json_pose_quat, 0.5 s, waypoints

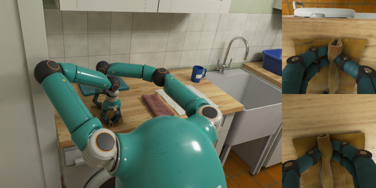R 577 47 20, 4 -3 -100, -9 -100 3, 11, tips 0 -18 146, 12 10 147, -12 10 147. L 429 54 20, 12 -6 -99, 9 99 -5, 6, tips 0 16 146, 12 -8 147, -12 -6 147. Camera -460 416 738, 75 -44 -49, -45 -89 10
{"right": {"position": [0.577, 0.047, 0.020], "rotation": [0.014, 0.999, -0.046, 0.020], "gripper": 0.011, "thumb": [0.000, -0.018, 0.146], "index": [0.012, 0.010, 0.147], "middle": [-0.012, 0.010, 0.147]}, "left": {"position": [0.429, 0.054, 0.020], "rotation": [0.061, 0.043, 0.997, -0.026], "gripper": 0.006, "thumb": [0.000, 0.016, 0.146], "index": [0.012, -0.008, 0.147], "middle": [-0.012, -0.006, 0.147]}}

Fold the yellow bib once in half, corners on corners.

{"right": {"position": [0.578, 0.047, 0.022], "rotation": [0.011, 0.999, -0.046, 0.021], "gripper": 0.000, "thumb": [0.000, -0.014, 0.144], "index": [0.012, 0.002, 0.145], "middle": [-0.012, 0.002, 0.145]}, "left": {"position": [0.429, 0.055, 0.022], "rotation": [0.058, 0.045, 0.997, -0.019], "gripper": 0.000, "thumb": [0.000, 0.005, 0.141], "index": [0.012, 0.000, 0.143], "middle": [-0.012, 0.004, 0.143]}}
